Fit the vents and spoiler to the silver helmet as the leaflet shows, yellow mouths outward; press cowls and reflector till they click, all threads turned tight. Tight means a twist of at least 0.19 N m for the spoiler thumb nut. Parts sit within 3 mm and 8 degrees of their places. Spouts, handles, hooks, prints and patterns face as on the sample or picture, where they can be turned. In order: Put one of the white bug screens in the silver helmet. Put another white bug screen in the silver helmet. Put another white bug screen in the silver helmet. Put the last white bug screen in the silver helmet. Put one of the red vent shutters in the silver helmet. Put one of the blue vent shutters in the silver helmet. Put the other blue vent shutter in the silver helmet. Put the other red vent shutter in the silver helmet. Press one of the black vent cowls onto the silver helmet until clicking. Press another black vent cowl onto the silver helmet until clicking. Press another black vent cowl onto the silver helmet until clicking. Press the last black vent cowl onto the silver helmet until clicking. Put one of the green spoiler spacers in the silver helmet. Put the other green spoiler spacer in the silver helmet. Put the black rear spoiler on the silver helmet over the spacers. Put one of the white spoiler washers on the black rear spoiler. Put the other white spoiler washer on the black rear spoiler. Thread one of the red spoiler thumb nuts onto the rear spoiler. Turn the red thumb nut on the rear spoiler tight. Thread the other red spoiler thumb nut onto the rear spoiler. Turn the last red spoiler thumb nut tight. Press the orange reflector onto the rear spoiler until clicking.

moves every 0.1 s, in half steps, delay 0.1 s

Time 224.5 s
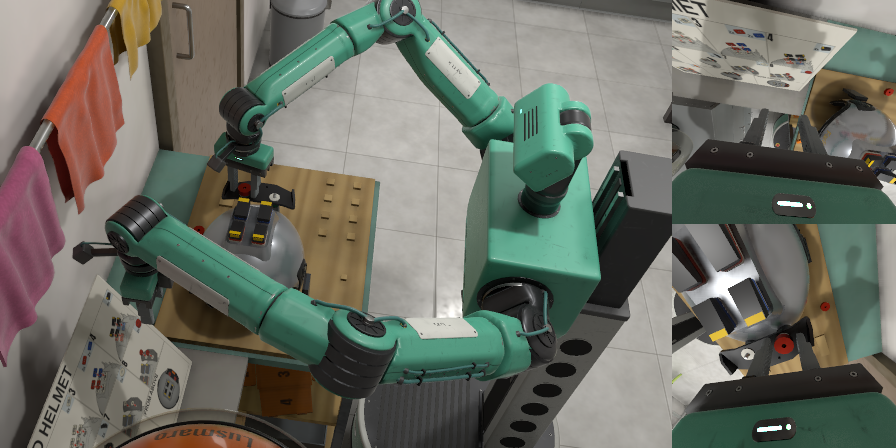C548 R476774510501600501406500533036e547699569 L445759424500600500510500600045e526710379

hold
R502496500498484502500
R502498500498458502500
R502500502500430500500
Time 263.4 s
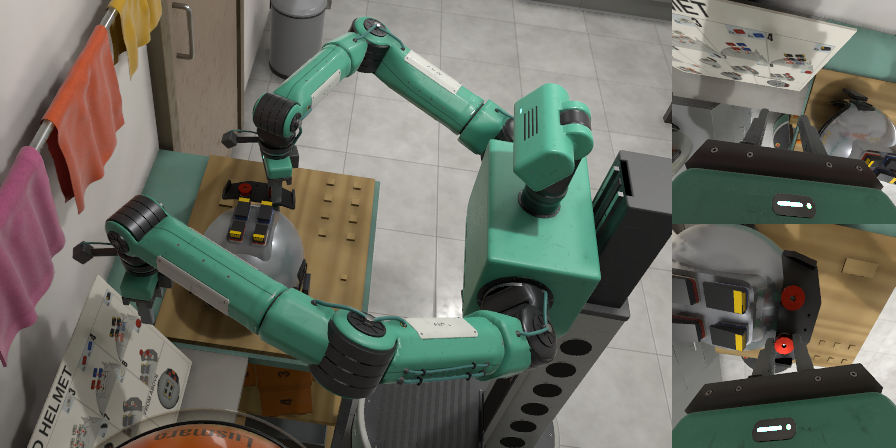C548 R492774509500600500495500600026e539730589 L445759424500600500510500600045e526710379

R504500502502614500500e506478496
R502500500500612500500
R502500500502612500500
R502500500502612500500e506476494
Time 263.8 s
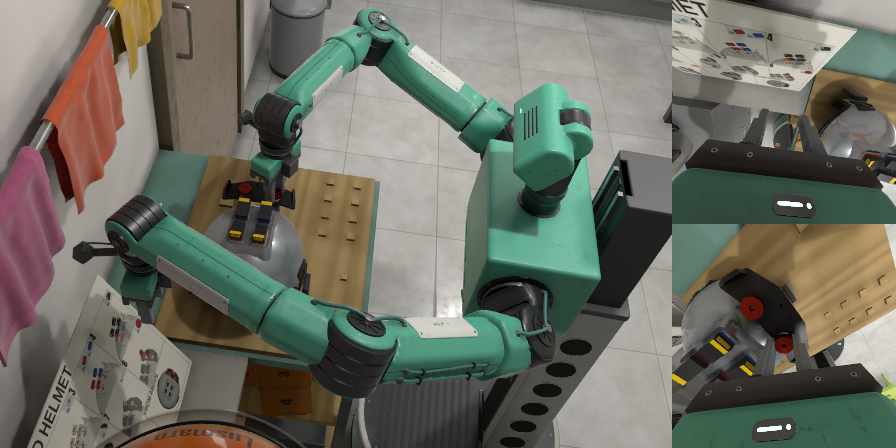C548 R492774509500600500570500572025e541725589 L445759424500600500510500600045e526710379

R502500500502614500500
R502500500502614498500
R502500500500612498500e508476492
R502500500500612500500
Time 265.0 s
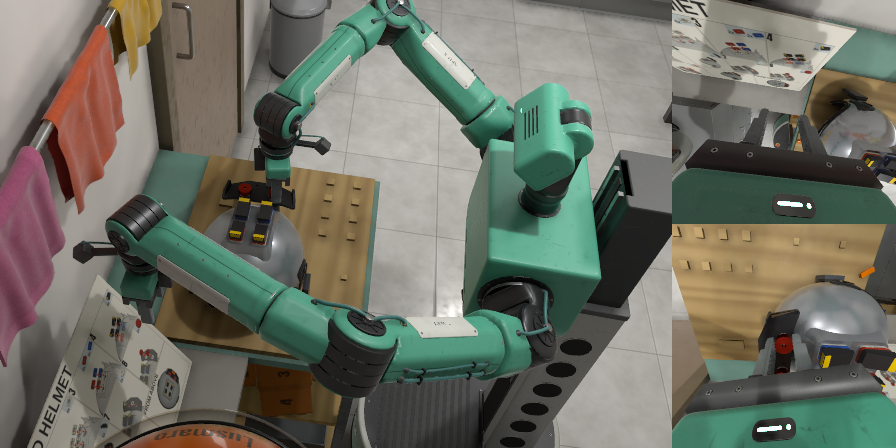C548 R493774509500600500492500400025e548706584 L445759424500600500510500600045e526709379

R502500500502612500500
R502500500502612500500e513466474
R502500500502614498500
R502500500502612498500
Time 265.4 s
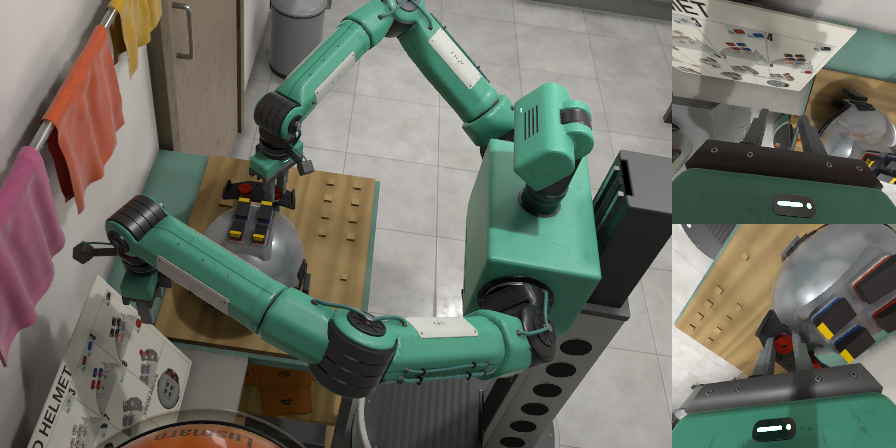C548 R493774509500600499422499438025e551699579 L445759424500600500510500600045e526710379

R502500500502608498500
R502500500502592498500
R502500500502570498500e507476470
R502500500502540498500
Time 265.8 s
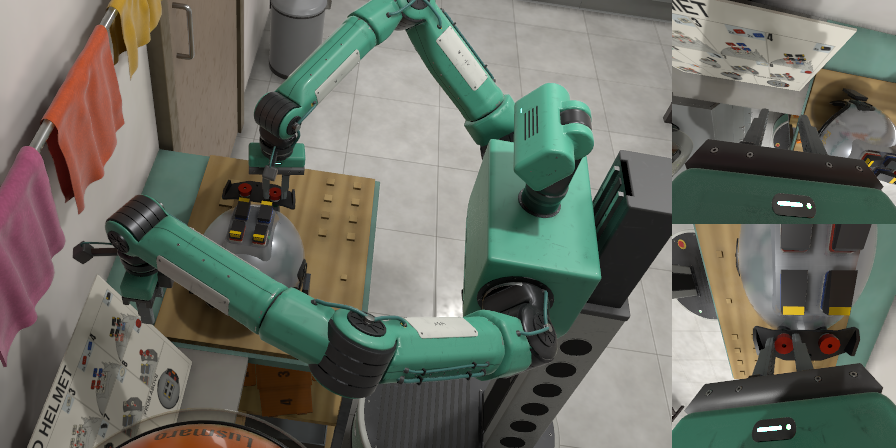C548 R492774509499600500400499504025e555692574 L445759424500600500510500600045e526710379

hold
hold
hold
R502498500500498500511
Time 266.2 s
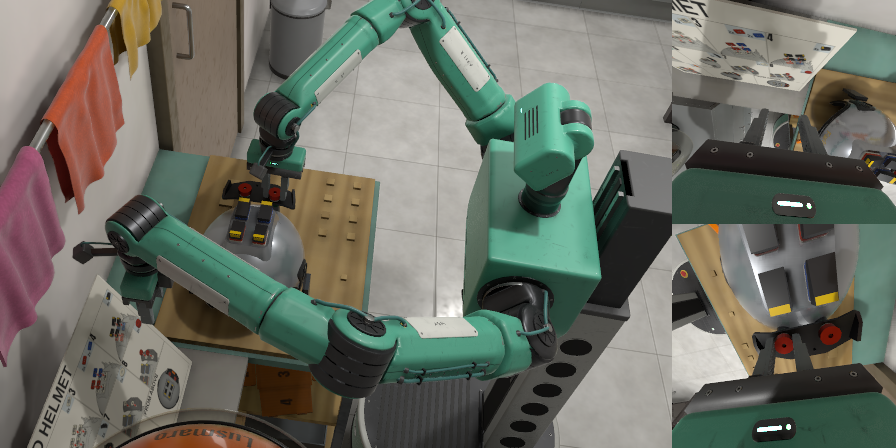C548 R492774509500600500401500516025e555691573 L445759424500600500510500600045e526710379

R504498500500494500500
R504498502500472500500
R504498502500444500500
R502498502498416500500
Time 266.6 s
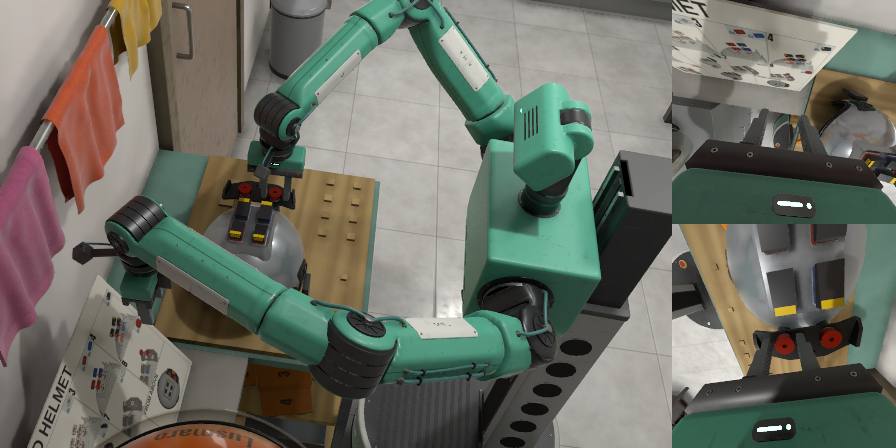C548 R493774509500600500400500496036e554693575 L445759424500600500510500600045e526710379

R502498502498398500500
R502500502500390500500
R504498502500388500500
R504498502498388500500e483536519
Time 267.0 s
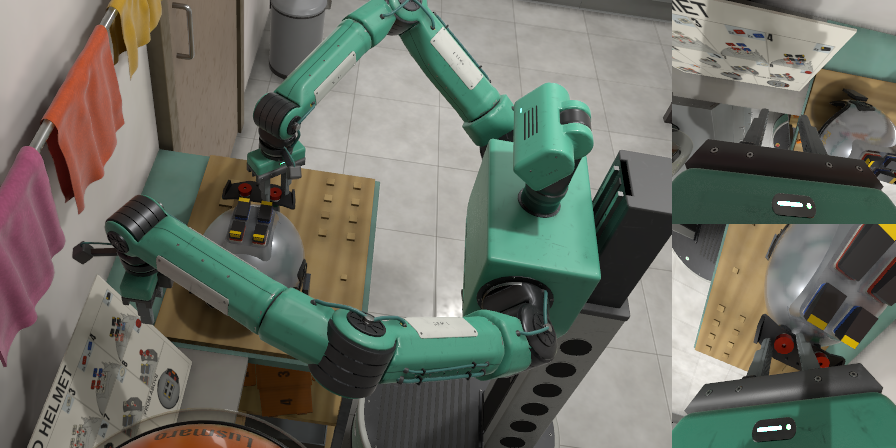C548 R493774509500600500431501428036e550702581 L445759424500600500510500600045e526710379

R504498502498388502500
R502498502498386502500
R502500502500386500500
R502500504500386500500
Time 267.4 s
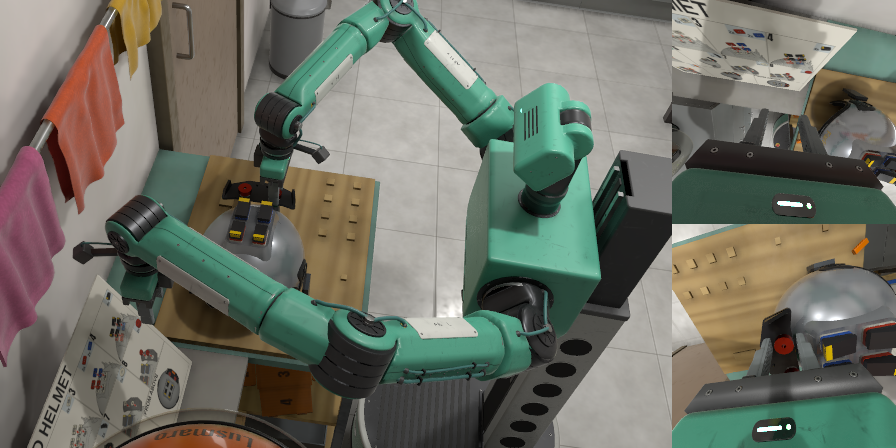C548 R493774509500600500506500400036e547709585 L445759424500600500510500600045e526710379

R502500502498388500500e486532510
R502498502498388500500
R502498502498388502500
R502498502498388502500
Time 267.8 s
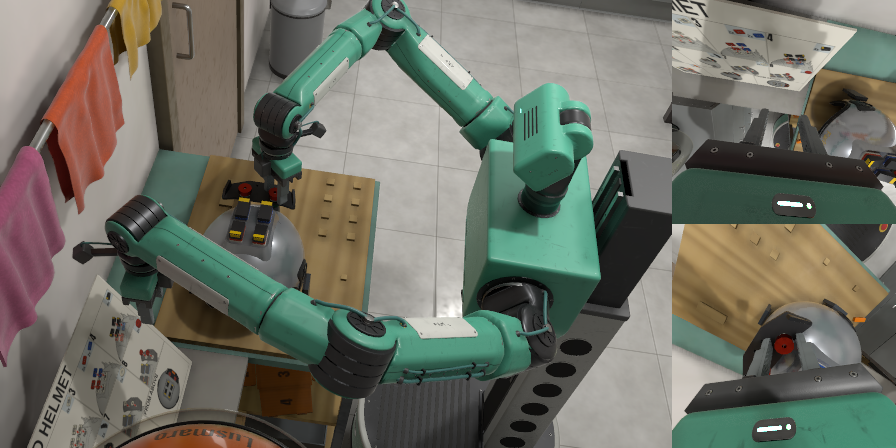C548 R493774509500600500577500436036e544715587 L445759424500600500510500600045e526710379

R502500502500386500500e486530504
R502500500500386500500
R502498500498386500500
R502498502498388500500e490528504
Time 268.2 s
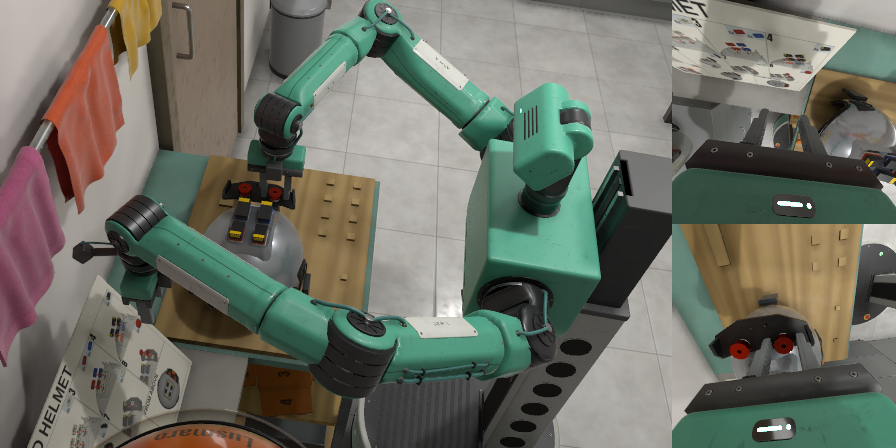C548 R493774509500600500599500513036e542722589 L445759424500600500510500600045e526710379

R500498502498388500500
R500498500500386502500
R502500500500388502500
R502498500500388500500e490522498
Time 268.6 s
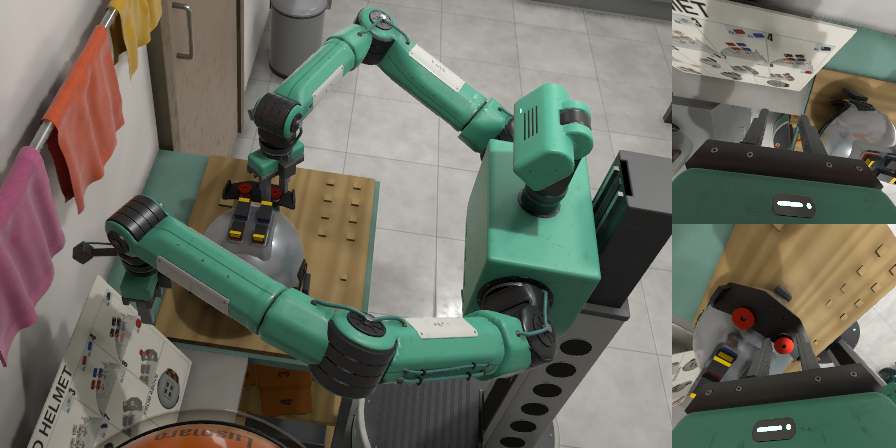C548 R492774509500600500559500581036e540727590 L445759424500600500510500600045e526710379

R502498500498388500500
R502498498498388500500
R502500500500390500500e490522494
R502498500500406500500
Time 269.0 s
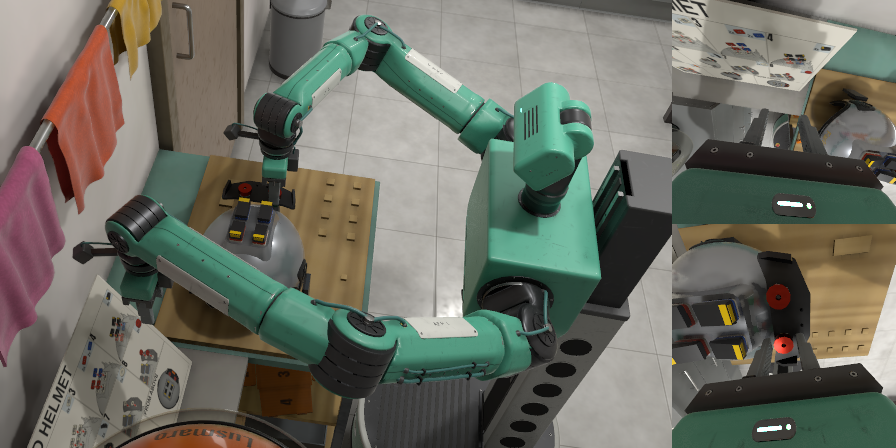C548 R492774509500600500482500598036e539731590 L445759424500600500510500600045e526710379

R504498500500430500480
R504500500500462500500
R502500500500486502500
hold
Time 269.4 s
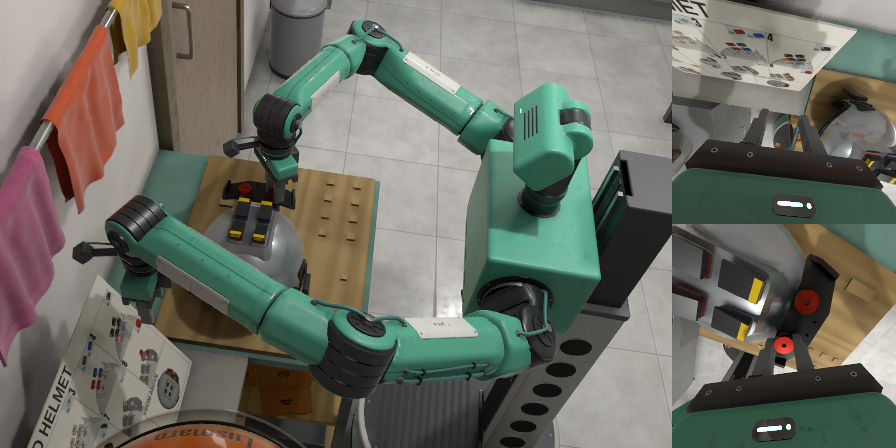C548 R492774509500600500451500587026e538733589 L445759424500600500510500600045e526710379

hold
R502500502500500500500
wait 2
R502500502500528500500
R504500500500560500500
R504500500500588500500e504482498
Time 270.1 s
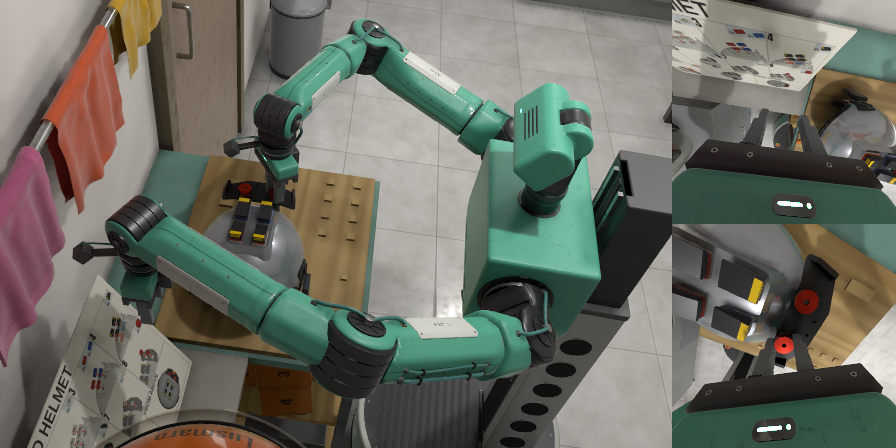C548 R492774509500600500462500593026e538732590 L445759424500600500510500600045e526710379

R504500500500606500500
R504500500500616500500
R504500500502618498500e506480496
R504500500502616498500
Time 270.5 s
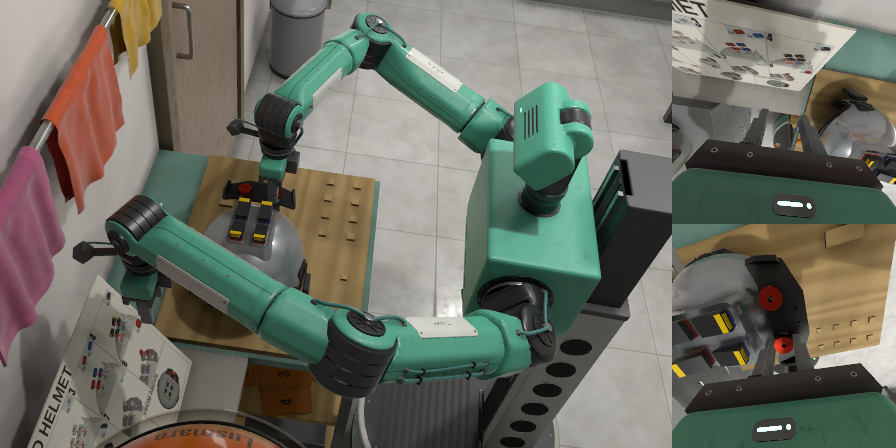C548 R492774509499600500537501593026e540728590 L445759424500600500510500600045e526710379

R504500500502616498500
R504500500502616498500e506476492
R504500500502618498500
R504500500502618498500
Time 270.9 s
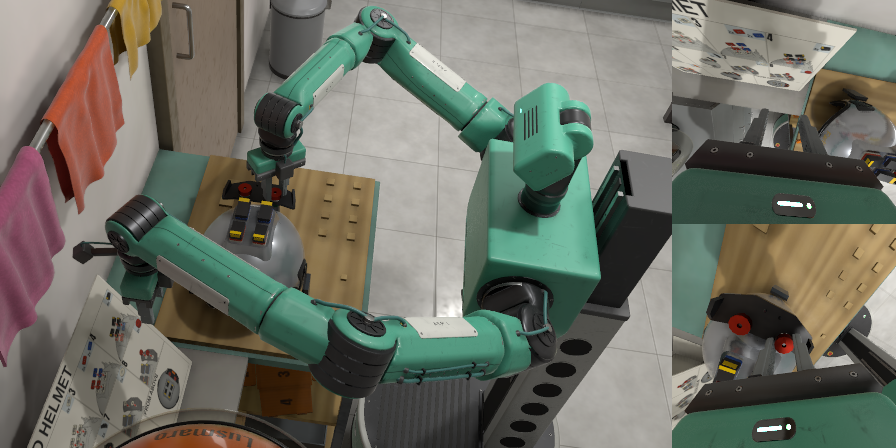C548 R492774509499600500594501534026e542722589 L445759424500600500510500600045e526710379

R504500498500618498500e506474490
R502500498500616498500
R502500498500616498500
R502500498500618498500
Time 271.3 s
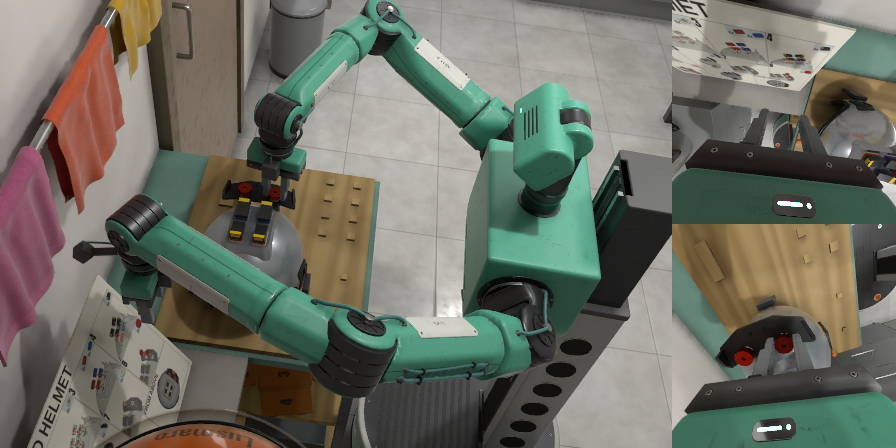C548 R493774509500600500588500452026e544716587 L445759424500600500510500600045e526710379

R502500498500618500500e510470486
R502500498500616500500
R502500498500614500500
R502500500502596500500
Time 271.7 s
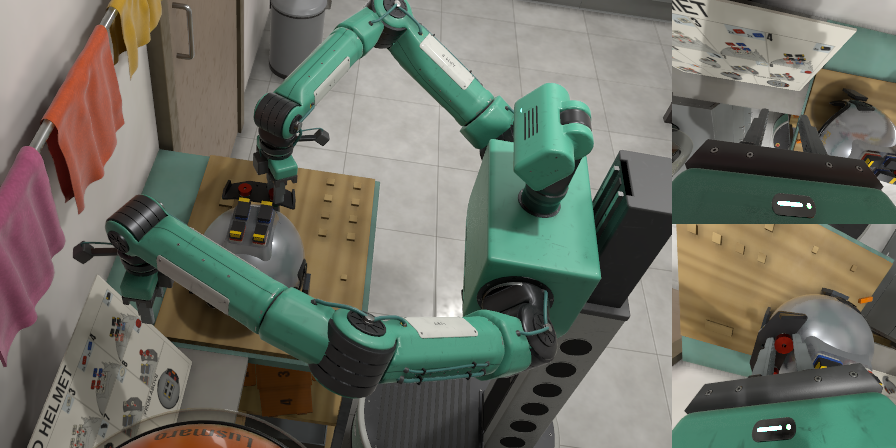C548 R493774509500600500522500403026e547710585 L445759424500600500510500600045e526710379

R502500500502576500500e505476484
R502500500502566498500
R502500500502562498500
R502500500502562500500
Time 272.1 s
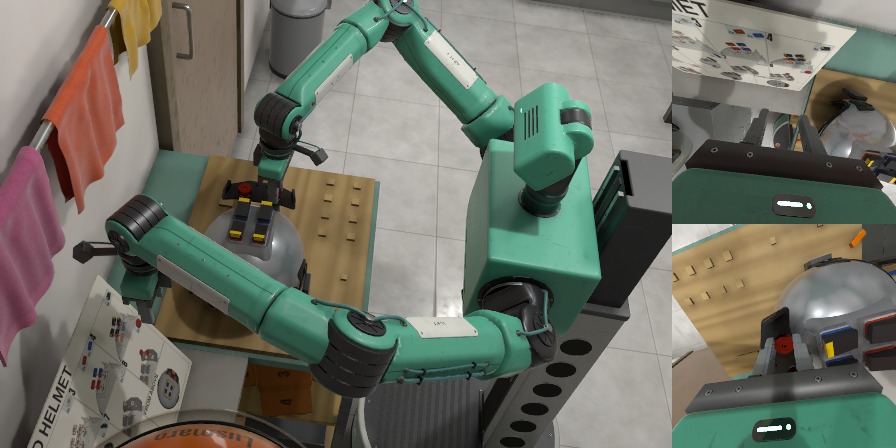C548 R493774509500600500467500406026e548705583 L445759424500600500510500600045e526710379

R502500500502562500500
R502500500502564500500
R502500500500560498500
R502500500500546498500e503484484
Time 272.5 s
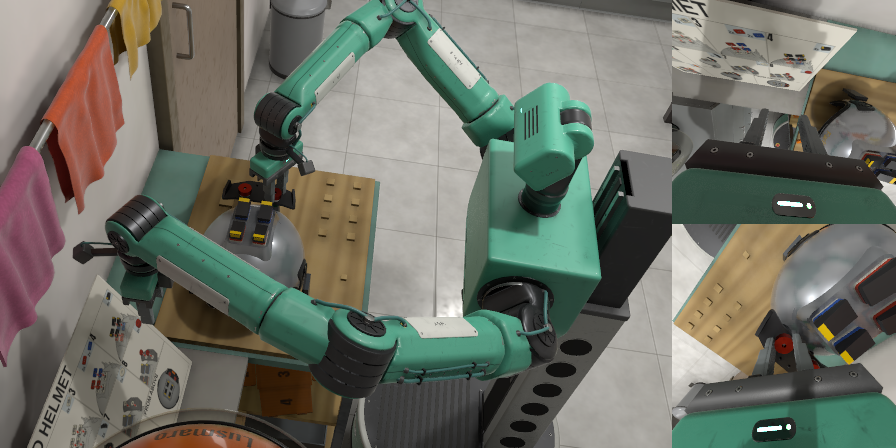C548 R493774509500600500429500429026e550702581 L445759424500600500510500600045e526710379

R502498500500494500500
hold
hold
hold
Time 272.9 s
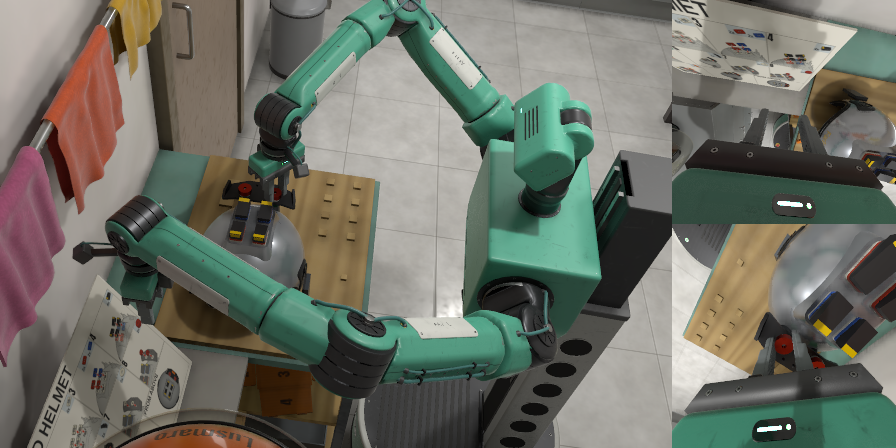C548 R493774509500600500428500431025e550701581 L445759424500600500510500600045e526710379

hold
R500498502500508500500
R500498502500516500500
R502498502500520500500
R502498502500518502500
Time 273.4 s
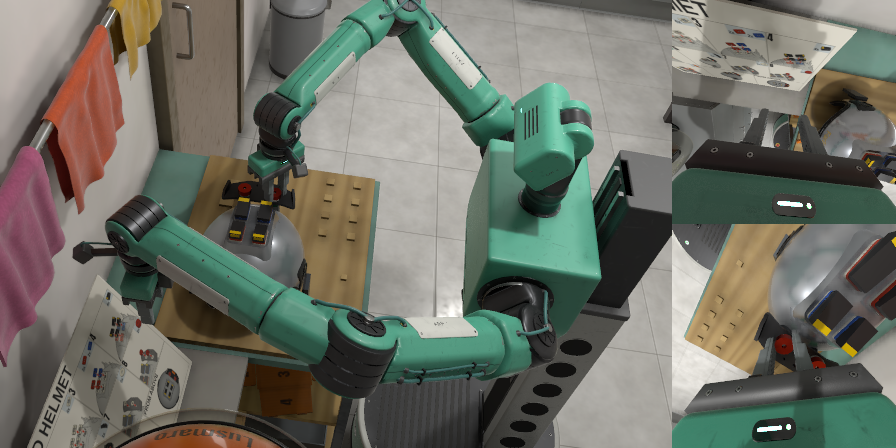C548 R493774509500600500424500435025e551700580 L445759424500600500510500600045e526709379

R502498502500512502500
hold
R500498504
hold
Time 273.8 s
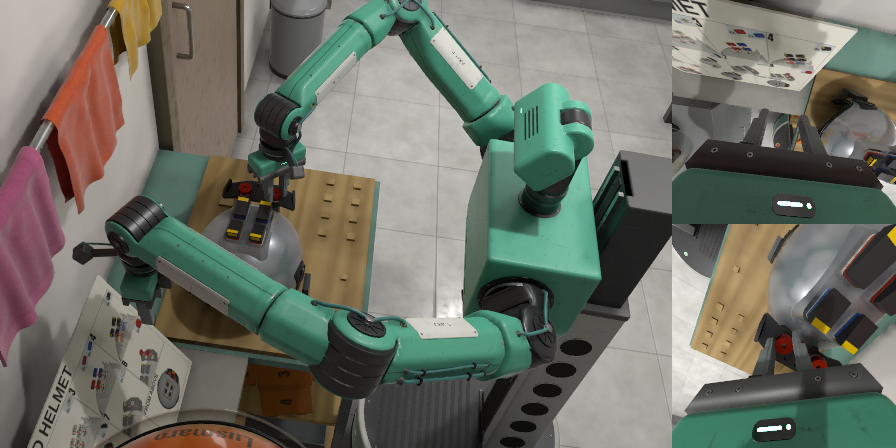C548 R493774508500600499420499439025e551700580 L445759424500600500510500600045e526709379

R500498504500502500510
hold
hold
hold
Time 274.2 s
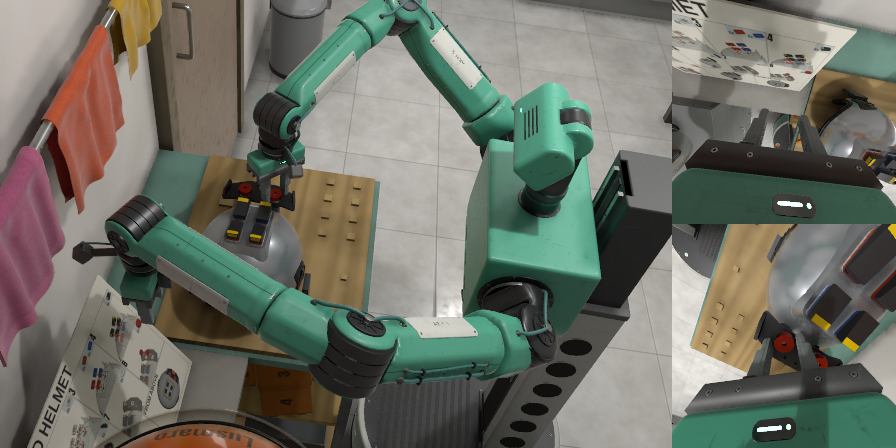C548 R492774509500600499420500440035e551700580 L445760424500600500510500600045e526710379

hold
hold
hold
R502486502
R504474500500498500500
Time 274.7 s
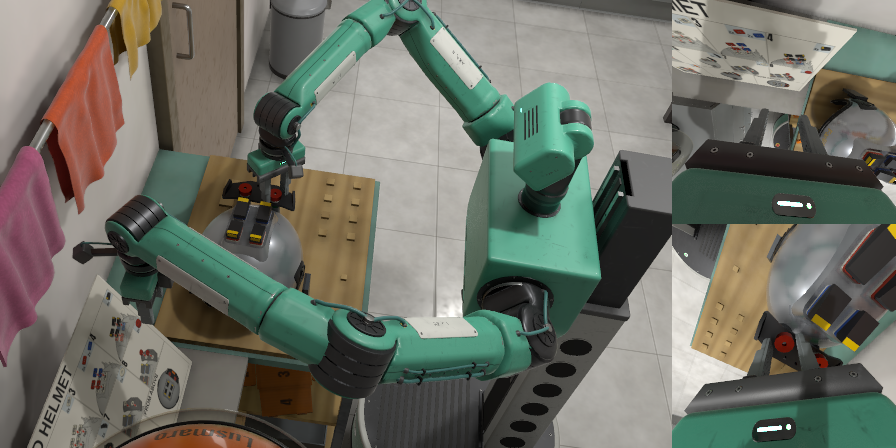C548 R492774509500600499420500440035e551700580 L445759424500600500510500600045e526709379

R506462496500484500500
R510458486500468500492
R515462468498452500500
R520470449496442500500
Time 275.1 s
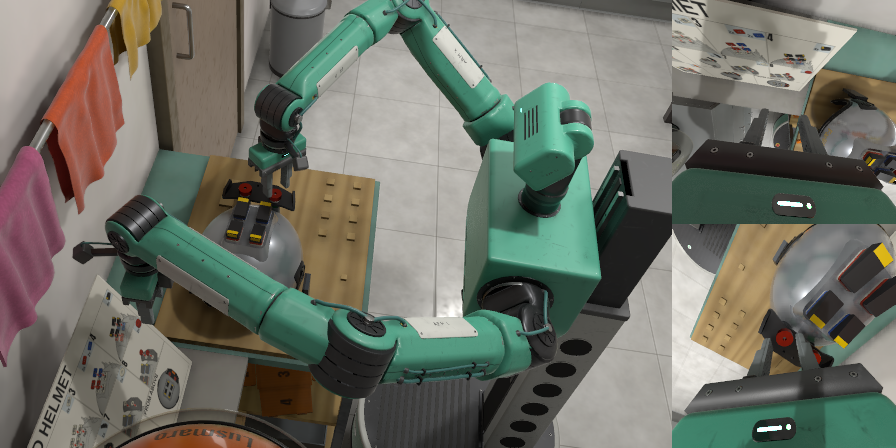C548 R494766507500600499430500428027e551699579 L445759424500600500510500600045e526709379

R526486437496434500500
R530496431496430500500
R532510431496430500500
R532518433496430500500
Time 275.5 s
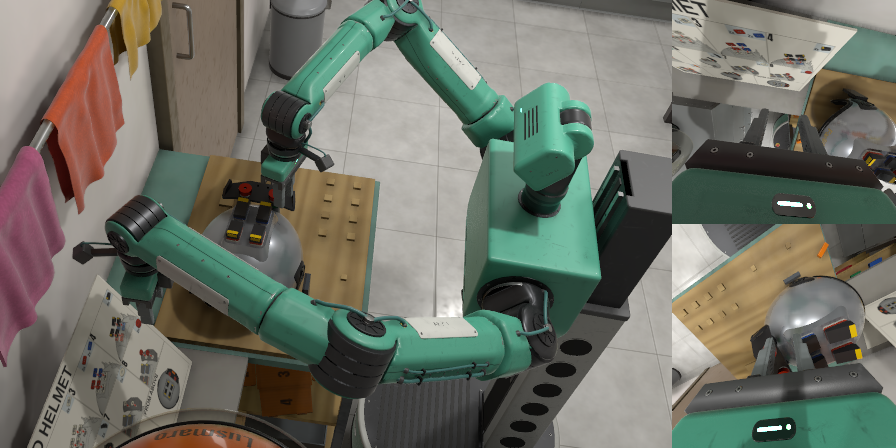C548 R499764493501600497472498404027e546702574 L445759424500600500510500600045e526709379

R532528435494428500500
R530534437494428502500
R528542441494430502500
R528546443494430502500
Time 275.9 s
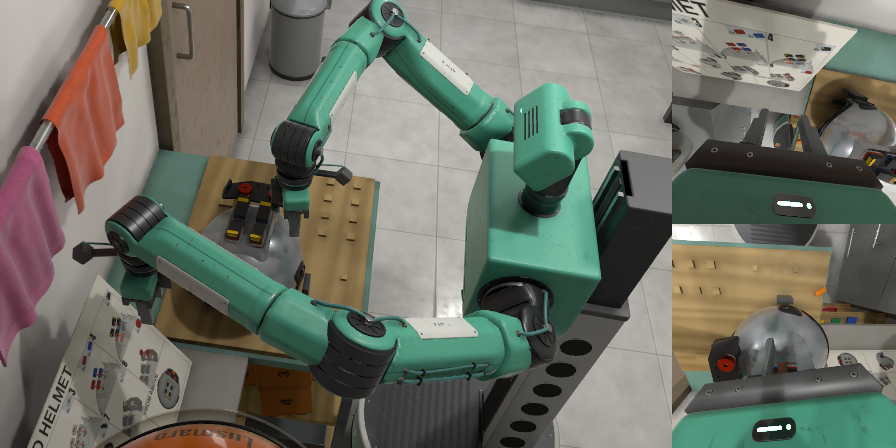C548 R505771479503600496523495403027e539709567 L445759424500600500510500600045e526709379

R528550445492428502500e469542469
R524552449492428504500
R523558453494430504500
R521560455494430504500
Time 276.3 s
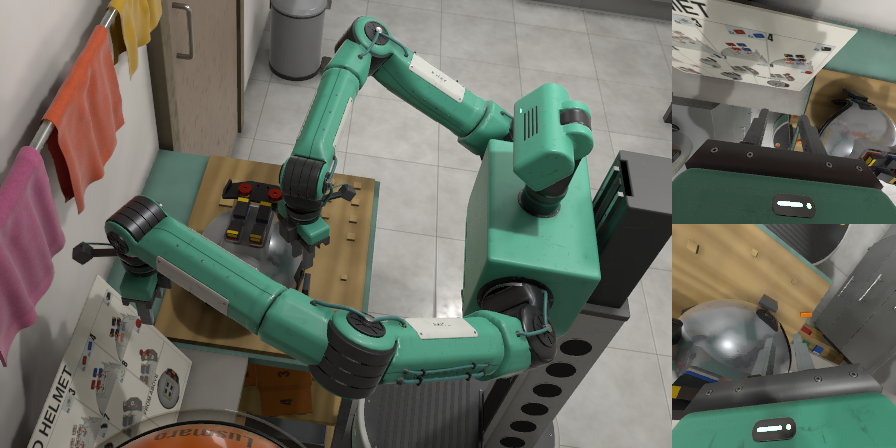C548 R510782468504600493569492428027e533718560 L445759424500600500510500600045e526710379

R519562457492430504500
R517564461492428504500
R515568464492428504500
R511568466492430504500
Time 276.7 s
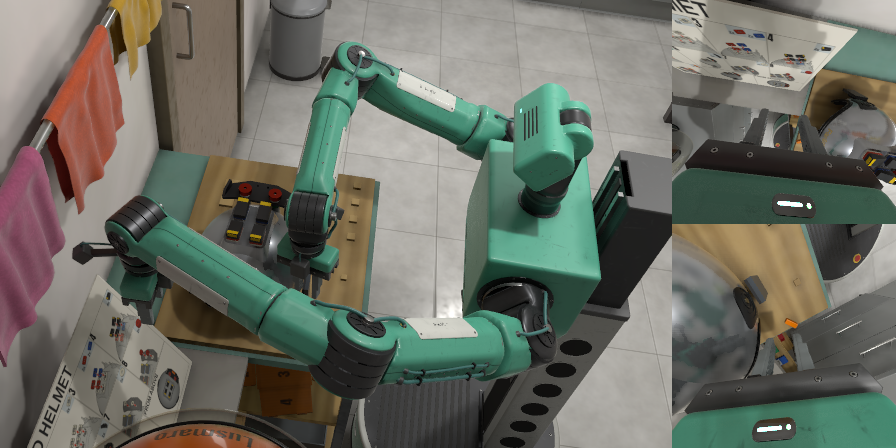C548 R513795459505599491596492472027e527731554 L445759424500600500510500600045e526709379

R509570470492430506500
R509568474492432506500
R507564478492438506500e489548480
R505558482494446506500
